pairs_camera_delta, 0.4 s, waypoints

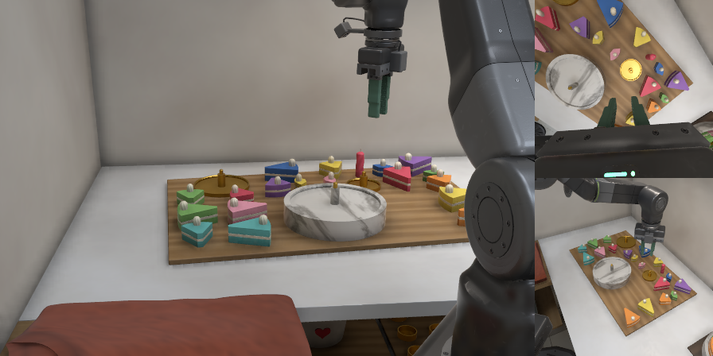R 213 -132 1176, 0 94 33, 55 -28 79, 26. Base. Camera 462, 0 -94 -34

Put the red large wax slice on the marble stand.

position x=+61 y=+0 z=+75 rotation rx=+0.4 ry=-0.4 rz=-0.3 | base forward=+0 left=+0 turn_left=+0.0
